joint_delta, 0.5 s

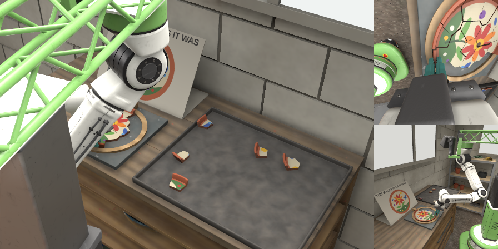R joints -144 44 110 113 -47 -80 -67, 523 278 900, 25 1 -97, 97 2 25, 7. Torso joints 593. Base. Camera -504 -438 1970, 72 27 -63, 36 -93 1

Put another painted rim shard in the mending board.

R472499518494489535522515
